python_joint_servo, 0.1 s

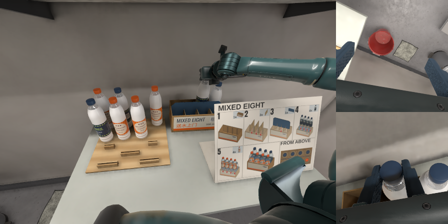R joints 121 69 -123 106 -132 55 71, 587 -415 257, 78 -25 -57, -30 -95 0, 30. L joints 30 116 -6 121 123 -100 26, 272 396 329, 0 0 -100, 0 100 0, 110. Torso joints 395. Base. Head -21 39. Camera 110 -32 515, 73 -28 -63, -36 -93 0
right.servo_j([2.109, 1.205, -2.140, 1.855, -2.308, 0.959, 1.243])
right.gripper.move(0.030)
left.servo_j([0.531, 2.019, -0.098, 2.113, 2.152, -1.745, 0.451])
left.gripper.move(0.110)
torso.move(0.395)
base.move(0.000, 0.000, 0.000)
head.move(-0.370, 0.676)

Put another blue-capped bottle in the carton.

right.servo_j([2.051, 1.208, -2.144, 1.860, -2.371, 0.934, 1.295])
right.gripper.move(0.000)
left.servo_j([0.537, 2.018, -0.104, 2.114, 2.151, -1.745, 0.450])
